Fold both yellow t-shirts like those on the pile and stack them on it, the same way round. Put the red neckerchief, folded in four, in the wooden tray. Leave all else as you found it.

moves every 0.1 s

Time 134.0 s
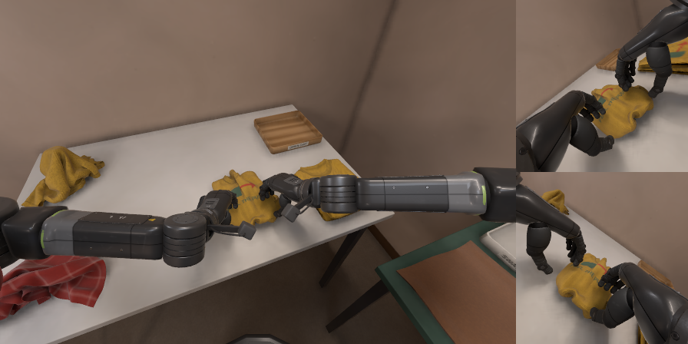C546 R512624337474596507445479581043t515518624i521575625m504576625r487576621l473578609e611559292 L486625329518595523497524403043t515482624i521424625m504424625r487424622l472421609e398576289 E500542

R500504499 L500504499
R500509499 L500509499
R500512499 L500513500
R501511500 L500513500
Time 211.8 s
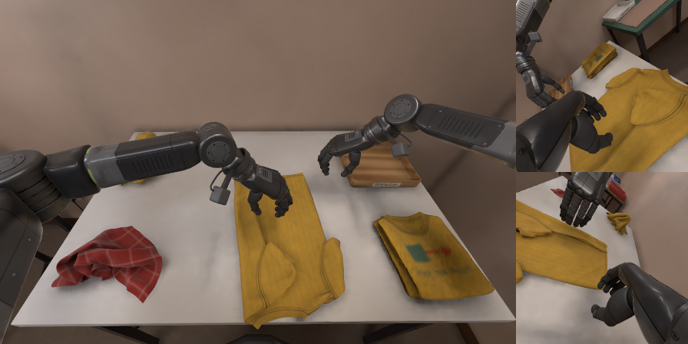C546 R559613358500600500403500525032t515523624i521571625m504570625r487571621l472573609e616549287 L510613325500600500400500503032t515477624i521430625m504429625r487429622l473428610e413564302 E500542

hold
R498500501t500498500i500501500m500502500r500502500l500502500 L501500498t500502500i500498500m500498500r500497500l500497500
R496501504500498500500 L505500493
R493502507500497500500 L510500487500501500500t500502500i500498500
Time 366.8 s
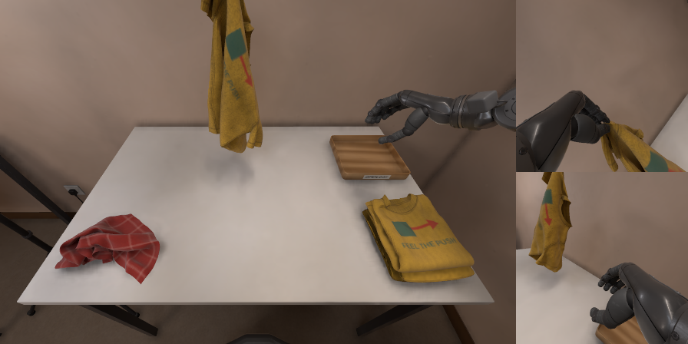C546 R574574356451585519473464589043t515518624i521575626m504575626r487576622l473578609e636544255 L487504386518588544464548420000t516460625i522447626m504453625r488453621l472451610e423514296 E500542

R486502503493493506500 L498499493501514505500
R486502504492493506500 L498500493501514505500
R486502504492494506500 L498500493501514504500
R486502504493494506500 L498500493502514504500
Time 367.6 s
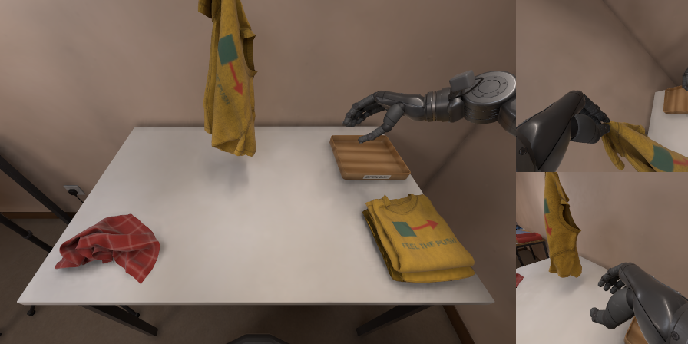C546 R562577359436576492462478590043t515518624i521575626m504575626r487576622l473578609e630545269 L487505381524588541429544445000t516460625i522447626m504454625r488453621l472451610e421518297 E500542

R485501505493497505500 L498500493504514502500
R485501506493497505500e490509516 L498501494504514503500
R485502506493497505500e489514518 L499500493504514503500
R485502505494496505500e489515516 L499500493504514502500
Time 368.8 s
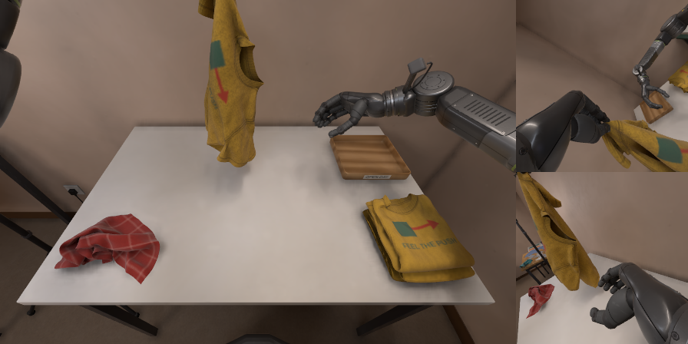C547 R546579365426557465453493588043t515518624i521575626m504575626r487576622l473578609e616557287 L487506375537585538409541496000t517460624i522447626m504454625r488453621l472451610e427521301 E500542

L499499497
hold
hold
R499499499
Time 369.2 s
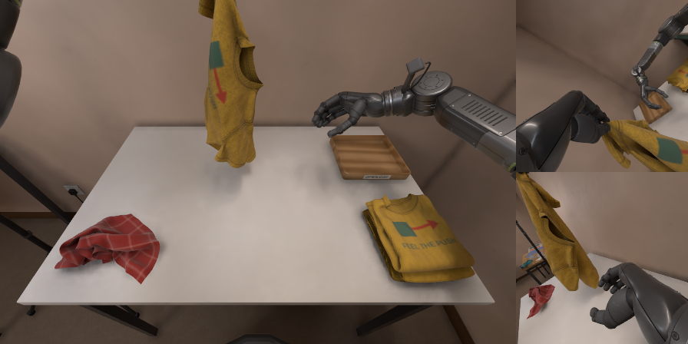C546 R545579365426557465453493588043t515518624i521575626m504575626r487576622l473578609e616558287 L487506374536585539409541497000t517460624i522447626m504454625r488453621l472451610e427521301 E500542

L499499499
hold
hold
hold
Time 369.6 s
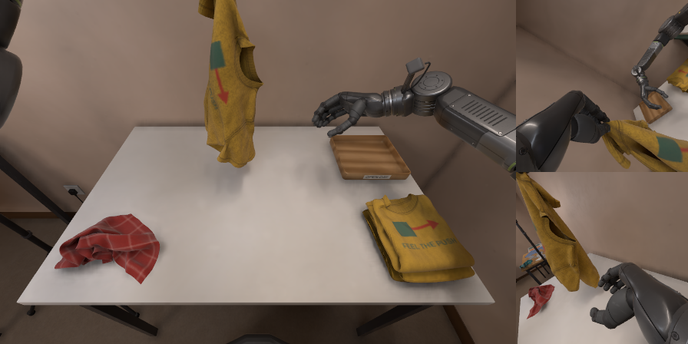C547 R545579365426557465453493588043t515518624i521575626m504575626r487576622l473578609e616558287 L487506375536585539409541497000t517460624i522447626m504454625r488453621l472451610e427521301 E500542

hold
hold
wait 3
R500498498
hold
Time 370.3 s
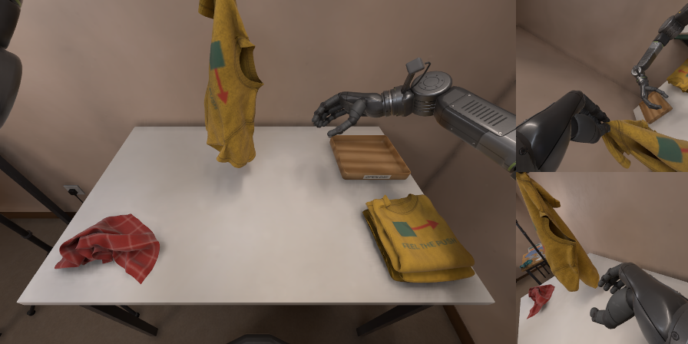C547 R545579365426557465453493588043t515518624i521575626m504575626r487576622l473578609e616558287 L487506375536585539409541497000t517460624i522447626m504454625r488453621l472451610e427521301 E500542

hold
R499499499
hold
R497498501t500495501i500506500m500506500r500506500l500506500
R494496504499500501500t500494501m500507500r500507500
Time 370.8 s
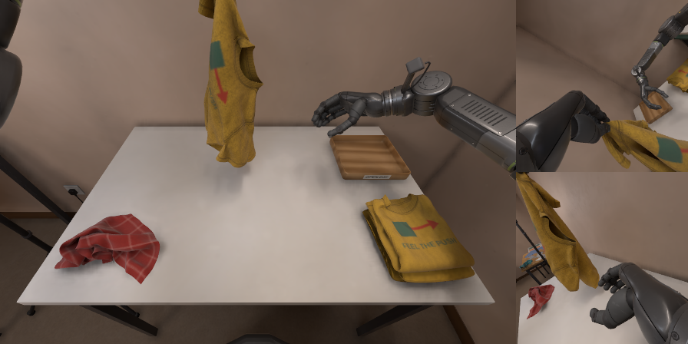C546 R545579366426557465453493588048t515516624i521578626m504578626r487579622l473581609e616558287 L487506375536585539409541496000t517460624i522447626m504454625r488453621l472451610e427521301 E500542

R489495508498500502500e487504512
R484494512496500502500e480506517
R481493515495500502500e475505521
R478492516495500503500e472505521
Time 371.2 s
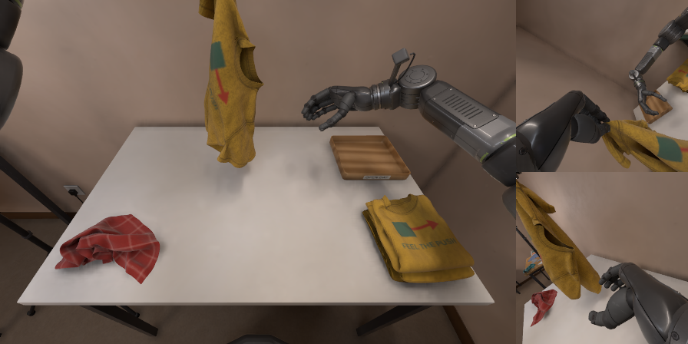C546 R539576371424553462453497588055t515512625i521581626m504582626r487582622l473584609e609559293 L487506375536585539409541496000t517460624i522447626m504454625r488453621l472451610e427521301 E500542

R476493515495500504500
R476494513495500504500
R476495510495500504500
R477496508495500504500
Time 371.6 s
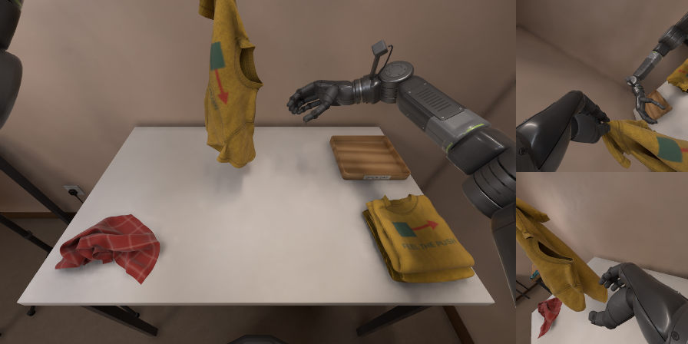C546 R529574376421545458453500588055t515512625i521581626m504582626r487583622l473584609e599560299 L487506375536585539409541496000t517460624i522447626m504454625r488453621l472451610e427521301 E500542

R476497506494500504500
R477498505494501504500e478507510
R477499504494501504500
R478500502494500504500
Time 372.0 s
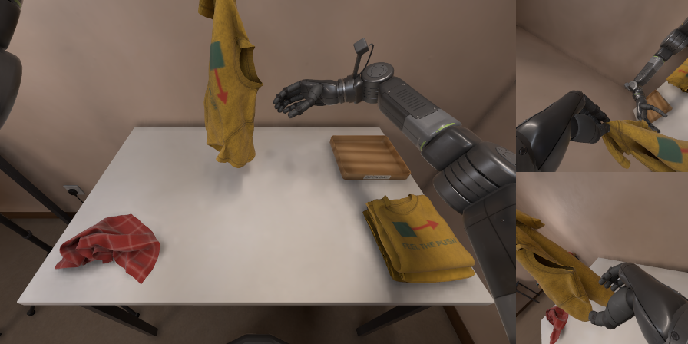C547 R520574379419537455453506588055t515512625i521581626m504582626r487583622l473584609e590562303 L487506375536585539409541496000t517460624i522447626m504454625r488453621l472451610e427521301 E500542

R478499500495500503500
R478499499496500503500
R478501496497500502500
R478504492
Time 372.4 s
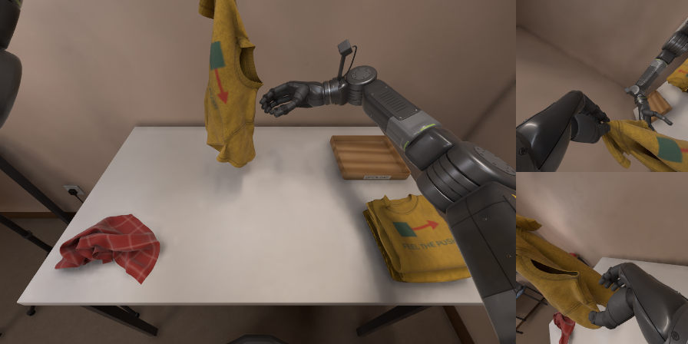C547 R511574378418531452453509588055t515512625i521581626m504582626r487583622l473584609e585564305 L487506374536585539409541497000t517460624i522447626m504454625r488453621l472451610e427521301 E500542

R479506487
R479507485
R480507485
R480508485e504506498
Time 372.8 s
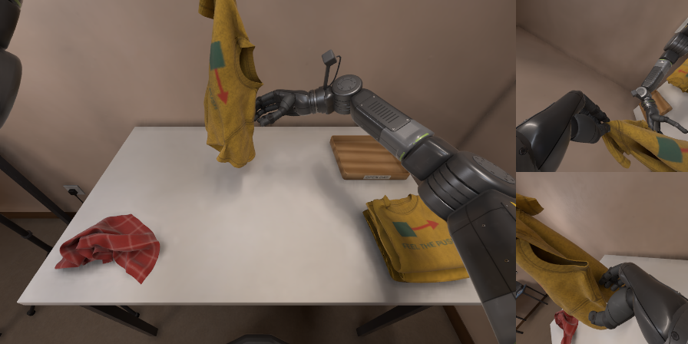C546 R504577374418531452453509588055t515512625i521581626m504582626r487583622l473584609e587567304 L487506374536585539409541497000t517460624i522447626m504454625r488453621l472451610e427521301 E500542

R481506487e502504498
R482506488e500504499
R485504491e497503500
R489504492
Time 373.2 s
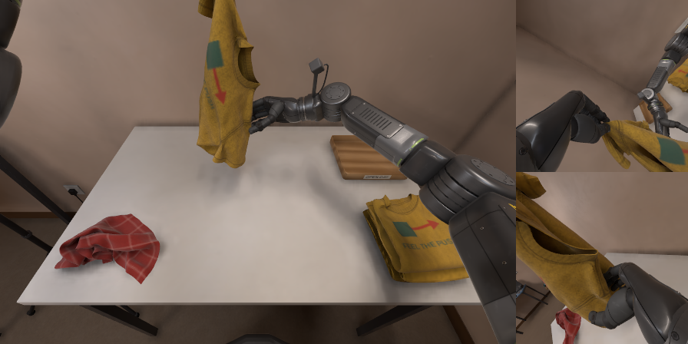C547 R496580369418531452453509588055t515512625i521581626m504582626r487583622l473584609e588569303 L487506374536585539409541497000t517460624i522447626m504454625r488453621l472451610e427521301 E500542

R493501495
hold
hold
hold
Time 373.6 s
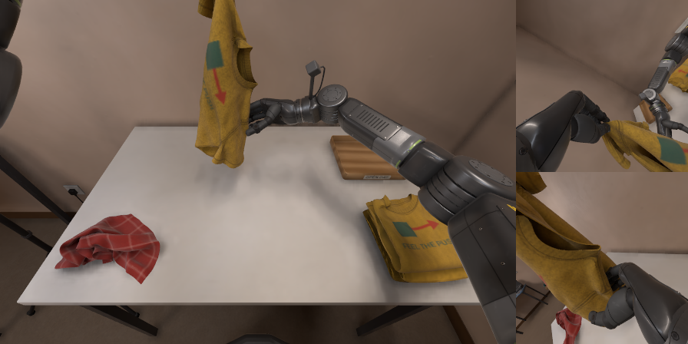C547 R495581368418531452453509588055t515512625i521581626m504582626r487583622l473584609e587569303 L487506374536585539409541496000t517460624i522447626m504454625r488453621l472451610e427521301 E500542

hold
hold
hold
hold
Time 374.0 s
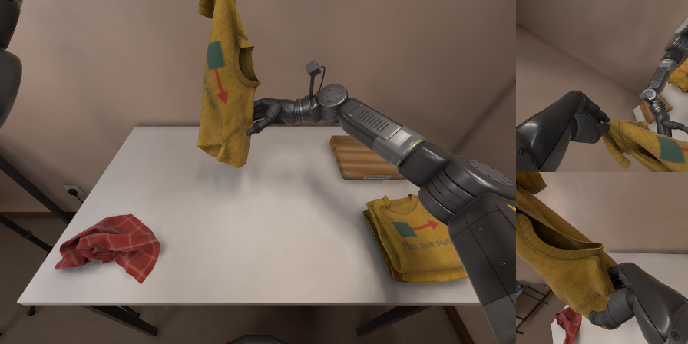C547 R495580368418531452453509588055t515512625i521581626m504582626r487583622l473584609e587569303 L487506374536585539409541496000t517460624i522447626m504454625r488453621l472451610e427521301 E500542

hold
hold
hold
hold
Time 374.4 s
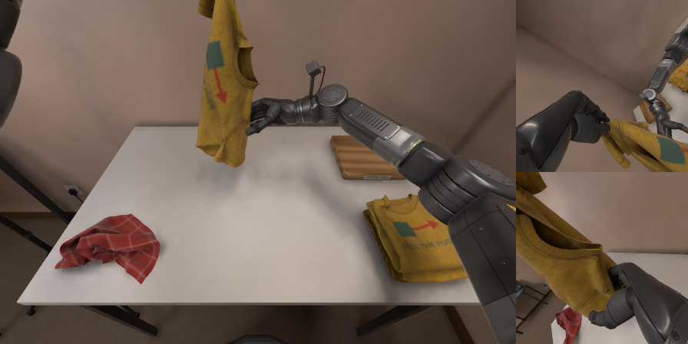C547 R495580368418531452453509588055t515512625i521581626m504582626r487583622l473584609e587569303 L487506374536585539409541496000t517460624i522447626m504454625r488453621l472451610e427521301 E500542

hold
hold
hold
hold
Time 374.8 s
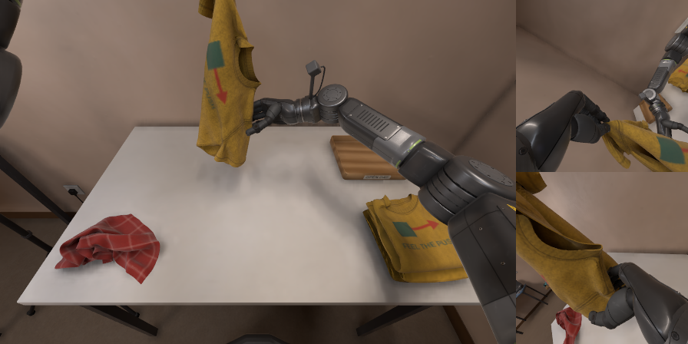C547 R495580368418531452453509588055t515512625i521581626m504582626r487583622l473584609e587569303 L487506374536585539409541496000t517460624i522447626m504454625r488453621l472451610e427521301 E500542

hold
hold
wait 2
Rt500502500i500499500m500499500r500499500
Rt500507500i500495500m500495500r500495500l500495500
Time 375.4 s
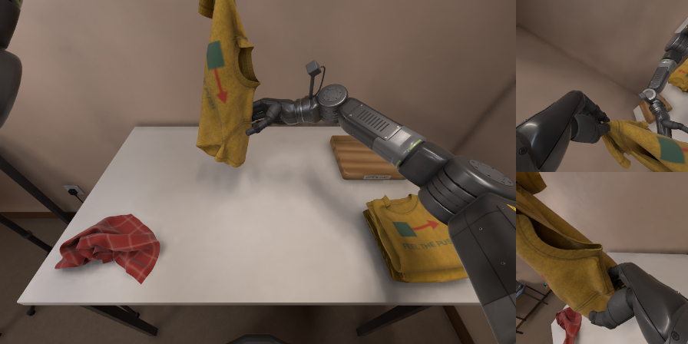C547 R495580368418531452453509588054t515513625i521581626m504582626r487582622l473584609e587569303 L487506374536585539409541496000t517460624i522447626m504454625r488453621l472451610e427521301 E500542

hold
Ri500495500m500494500r500495500
Rt500505500i500494500m500494500r500495500l500495500
Rt500505500i500494500m500494500r500495500
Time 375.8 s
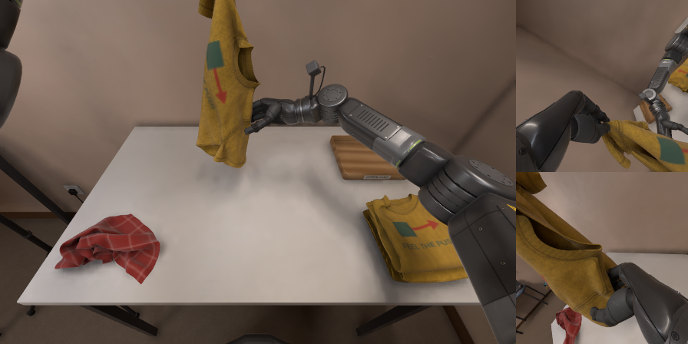C547 R495580368418531452453509588039t515520625i521574626m504574626r487575622l473577609e587569303 L487506374536585539409541496000t517460624i522447626m504454625r488453621l472451610e427521301 E500542

Ri500494500m500494500r500495500l500495500
Rt500506500i500494500m500494500r500495500l500495500
Rt500506500i500494500m500494500r500495500l500495500
Rt500506500i500494500m500494500r500495500l500495500
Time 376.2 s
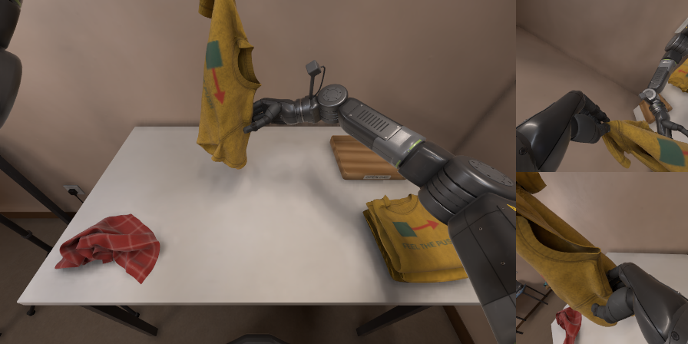C547 R495580368418531452453509588027t515526625i521567626m504568626r487570622l473572609e587569303 L487506374536585539409541496000t517460624i522447626m504454625r488453621l472451610e427521301 E500542

Rt500506500i500494500m500494500r500495500l500495500
Rt500506500i500494500m500494500r500495500l500495500
Rt500506500i500494500m500494500r500495500l500495500
Rt500506499i500493499m500494499r500495500l500495500
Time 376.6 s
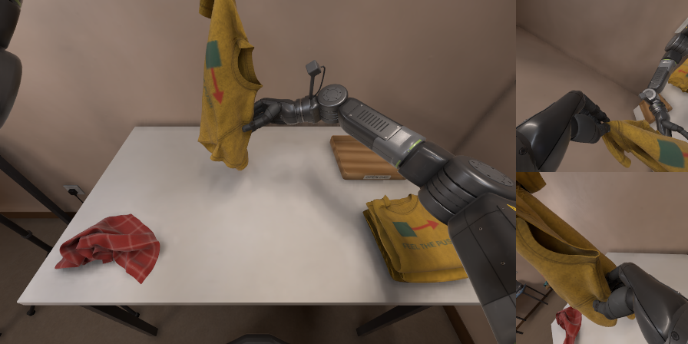C547 R495580368418531452453509588011t515534625i521559626m504559626r487563622l473565609e587569303 L487506374536585539409541496000t517460624i522447626m504454625r488453621l472451610e427521301 E500542

Rt500506499i500493499m500494499r500495500l500495500
Rt500506500i500494500m500494500r500495500l500495500
Rt500504500i500496500r500495500l500495500
Rt500504500i500495500m500495500r500495500l500495500
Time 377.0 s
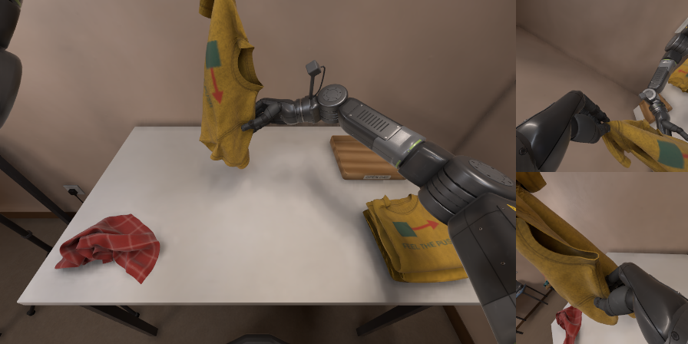C547 R495580368418531452453509588000t515538625i521553626m504553626r487557622l473559609e587569303 L487506374536585539409541496000t517460624i522447626m504454625r488453621l472451610e427521301 E500542

Rt500507500i500494499m500494500r500495500l500495500
Ri500494498r500495500l500495500
Rt500506499i499496499m500498499r500493500l500493500
Rt502523491i498487495m500493496r500494500l500494500
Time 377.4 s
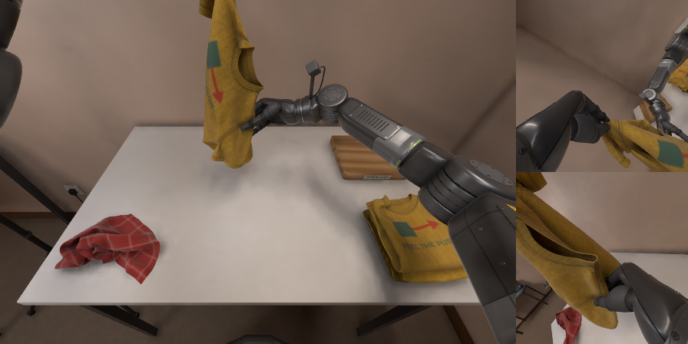C547 R495580368418531452453509588000t515538626i521552626m504551627r487550622l472552610e587569303 L487506374536585539409541496000t517460624i522447626m504454625r488453621l472451610e427521301 E500542

Rt504540482i497478490m501487493
Rt506548474i497473486m501484492
hold
hold
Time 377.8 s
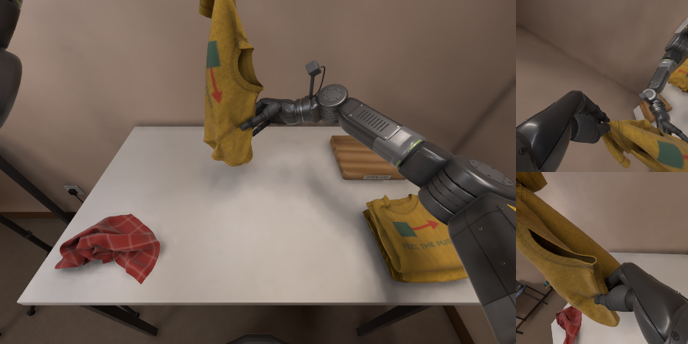C547 R495580368418531452453509588000t515541626i522552626m505550627r487547622l473549609e587569303 L487506374536585539409541496000t517460624i522447626m504454625r488453621l472451610e427521301 E500542

hold
R500499498
hold
hold
R499499499
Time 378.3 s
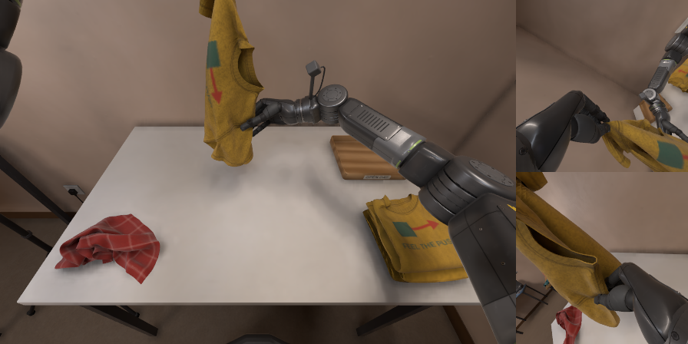C547 R495580368418531452453509588000t515541626i522552626m505550627r487547622l473549609e588569303 L487506374536585539409541496000t517460624i522447626m504454625r488453621l472451610e427521301 E500542

R499499498
hold
hold
hold
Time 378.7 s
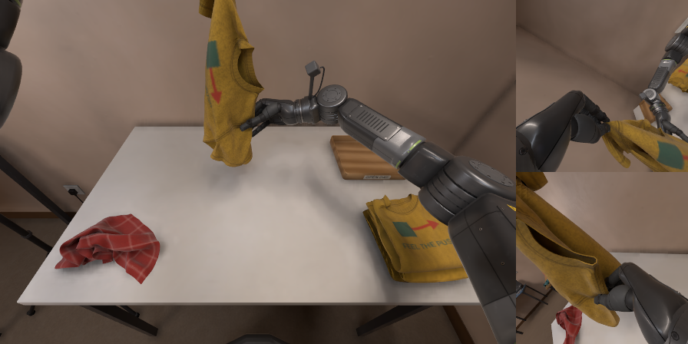C547 R495581368418531452453509588000t515541626i522552626m505550627r487547622l473549609e588569303 L487506374536585539409541496000t517460624i522447626m504454625r488453621l472451610e427521301 E500542

hold
R499499499
hold
R499499498
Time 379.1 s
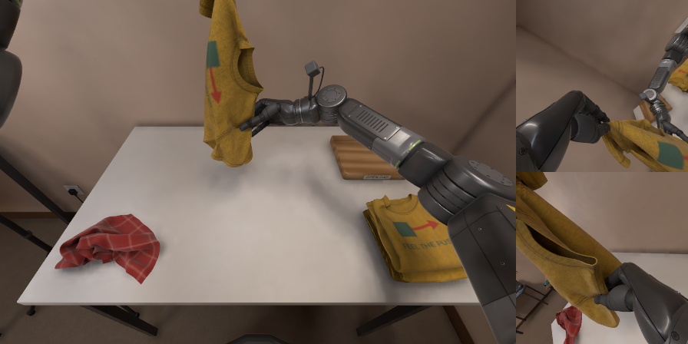C547 R494581368418531452453509588000t515541626i522552626m505550627r487547622l473549609e587569303 L487506374536585539409541496000t517460624i522447626m504454625r488453621l472451610e427521301 E500542

hold
hold
hold
hold
hold
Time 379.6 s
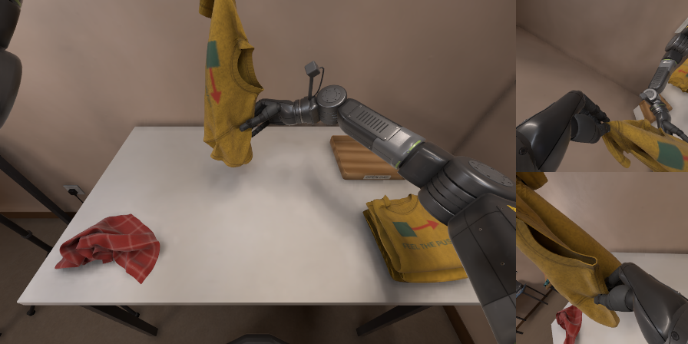C547 R494581368418531452453509588000t515541626i522552626m505550627r487547622l473549609e587569303 L487506374536585539409541496000t517460624i522447626m504454625r488453621l472451610e427521301 E500542

hold
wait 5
R504497499501501500500 L499500498500499500500
R509496500503502499500 L498501499499497499500
R516494501505503497500 L496503500498495499500
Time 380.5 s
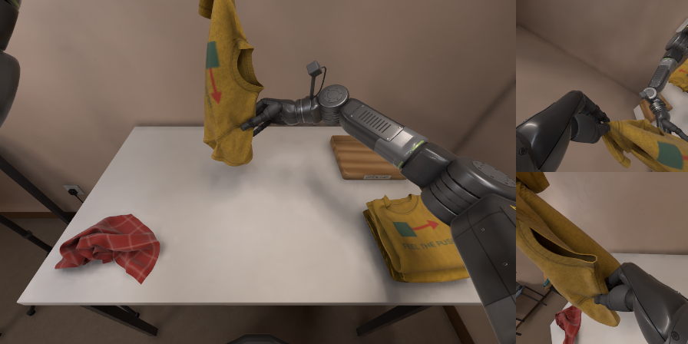C547 R496580368417532454454508588000t515541626i522552626m505550627r487547622l473549609e589569303 L487507375536585539409541495000t517460625i522447626m504454625r488453621l472451610e426522300 E500542

R521492503506504496500 L495505500497494499500
R525490504508504496500 L493506501496493499500
R528489505509504495500 L492507503496491498500
R528486506509505494500 L491507504495490498500
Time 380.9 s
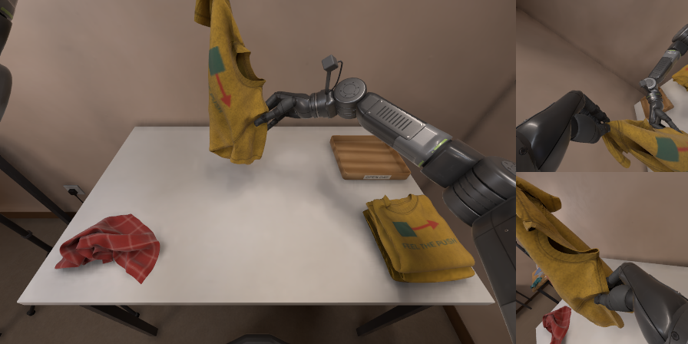C547 R505577370417542462459501591000t515541626i522552626m505550627r487547622l473549609e596566300 L484509376534586538411542483000t517460625i522447626m504454625r488453621l472451610e422524300 E500542

R527485507509506494500e517484494 L491508505495490498500
R525484508510506493500 L490508506495490497500
R524484509511506491500 L490508507495489496500
R523482511511506491500 L489507509495488496500
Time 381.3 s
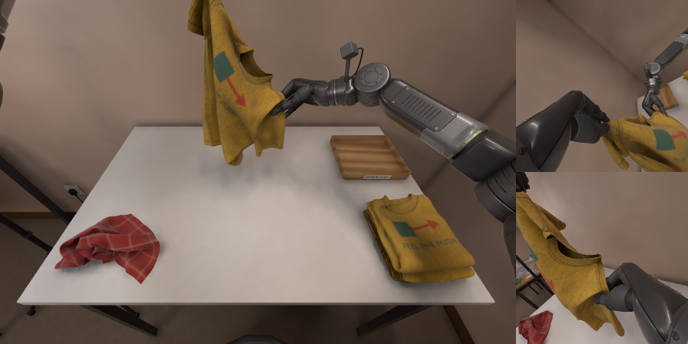C547 R515573374419552474465493594000t515541626i522552626m505549627r487547622l473549609e603560297 L481513378532587536415544470000t517460624i522447626m504454625r488453621l472451610e417526299 E500542

R522481512510506491500 L490507510495488496500
R521480513510506491500 L490508512495488496500
R521480513510507491500 L491508512495489496500
R520480513511507490500 L492507512496489496500
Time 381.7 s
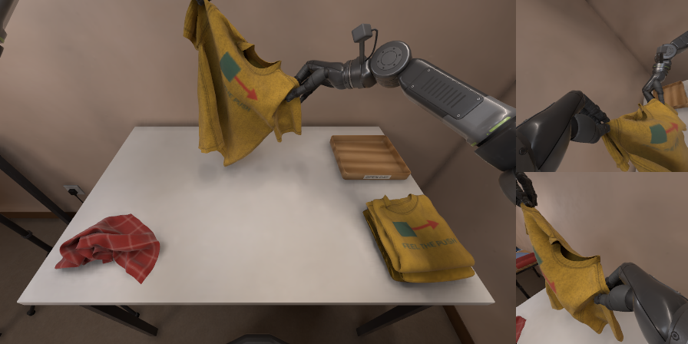C547 R525565381426566491473482595000t515541626i522552626m505549626r487547622l473549609e606553295 L476517384531588535426545451000t516460624i522447626m504454625r488453621l472451610e415528299 E500542

R518479513511507490500 L493507512496488496500
R516478514509507491500e499479500 L495507512497488496500e498499500
R515478515508507491500e497479500 L495507513498489496500
R514478514508508491500e496479501 L496506512498490496500
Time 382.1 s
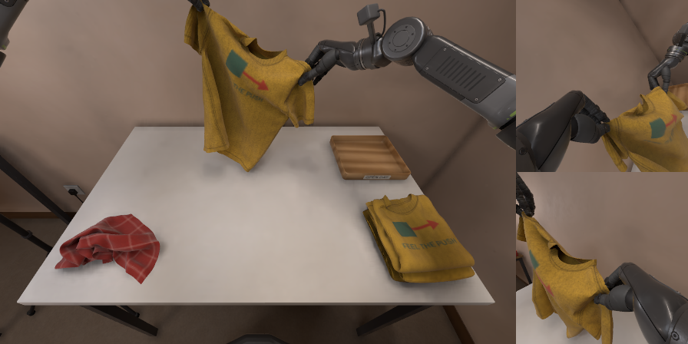C547 R532557388435576507479473594000t515541626i522552626m505549626r487547622l473549609e607545294 L474520389530588536437547438000t516460624i522447626m504454625r488453621l472451610e414529299 E500542

R513478514508508491500e495482501 L496507513498490496500
R513476515508508491500e494480500 L497507514498490496500
R512476516507508491500 L497507514498490495500
R511476517507508491500 L498507515498489495500
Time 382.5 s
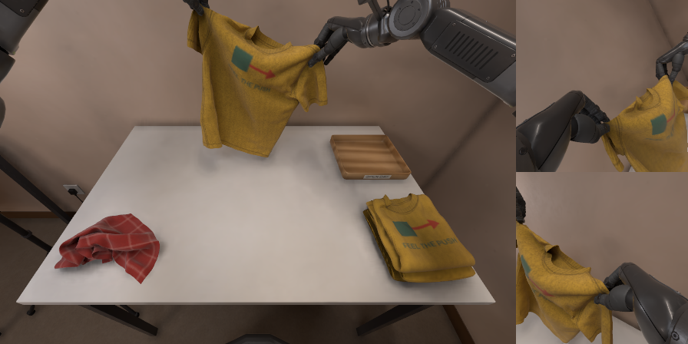C547 R538549395447582522486465593000t515541626i522552626m505549626r487547622l473549609e605536294 L472523395531588537449548428000t516459624i522447626m504454625r488453621l472451610e415529299 E500542

R510476517508508491500 L498506515499489496500
R509477516508508491500 L499506516499489496500
R509477517507509490500 L499506517499489496500
R507476517506510490500 L501506517500489496500
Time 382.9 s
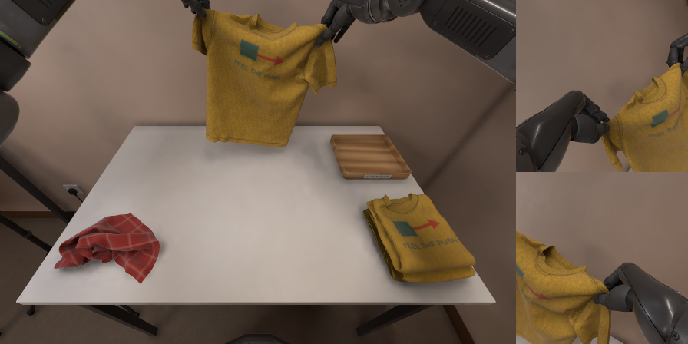C547 R542541402458584534490458590000t515541626i522552626m505549626r487547622l473549609e599530296 L472525402531587539462549421000t516459624i522447626m504454625r488453621l472451610e418530301 E500542

R507477518506511490500 L501506518500489497500
R505479516505510491500 L502506517500490497500
R504482514505509492500 L502504515500491497500
R503487511504507494500 L502503511500493498500
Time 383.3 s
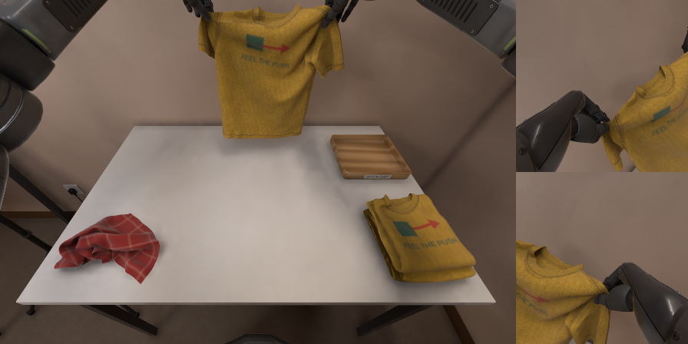C547 R546532410475586545497453588000t516542626i522552626m505549626r487547622l473549609e591524298 L473528409529586543476550417000t516459624i522447626m504454625r488453621l472451610e424530303 E500542

R502489507503505496500 L501502508500495499500
R501494503501503498500 L501500503501497500500
R501496500501502499500
hold
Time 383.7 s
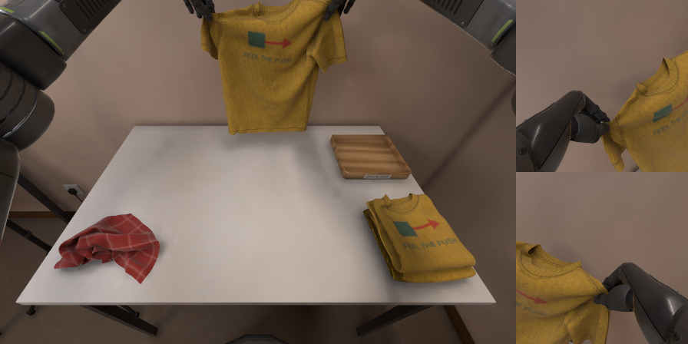C547 R547529413483585549500450587000t516542626i522552626m505549626r487547622l473549609e587522299 L473529413527585545482550415000t516459624i522447626m504454625r488453621l472451610e426529303 E500542

hold
R500499498
hold
hold
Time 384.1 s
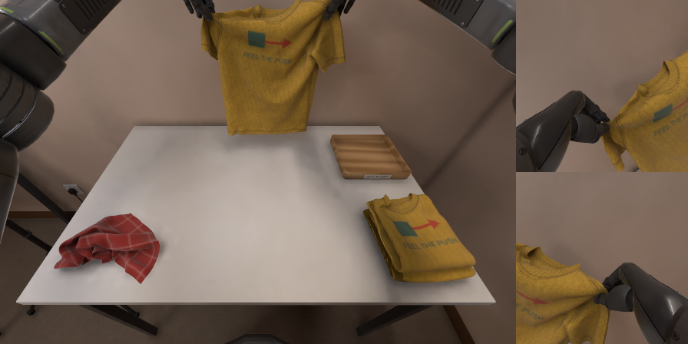C547 R547529413483585549500450587000t516542626i522552626m505549626r487547622l473549609e587522299 L473529413527585545482550416000t516459624i522447626m504454625r488453621l472451610e426529303 E500542

hold
hold
R499500498 L501499498
hold
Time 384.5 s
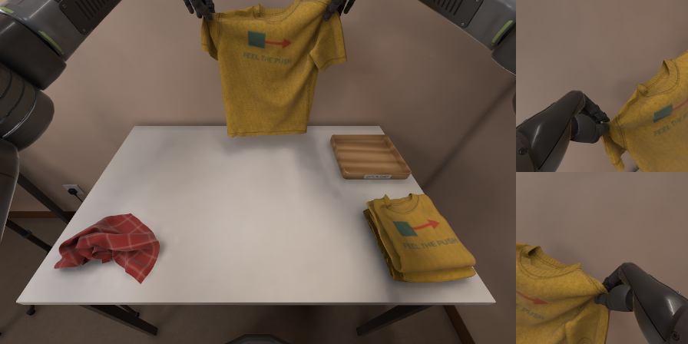C547 R547529413483585549500450587000t516542626i522552626m505549626r487547622l473549609e587522299 L473529413527585545482550415000t516459624i522447626m504454625r488453621l472451610e426529303 E500542

hold
hold
hold
hold
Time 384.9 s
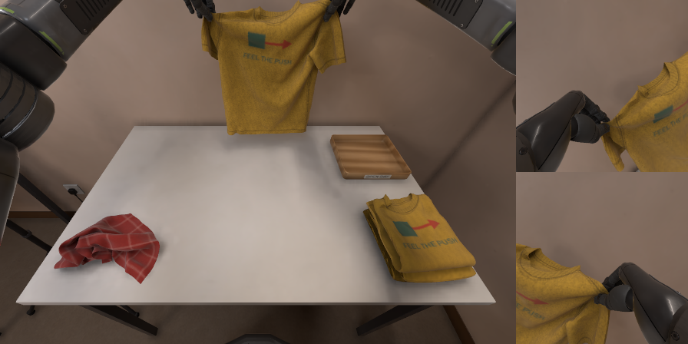C547 R547530413483585549500450587000t516542626i522552626m505549626r487547622l473549609e587522299 L473529413527585545482550416000t516459624i522447626m504454625r488453621l472451610e427529303 E500542

hold
hold
hold
hold
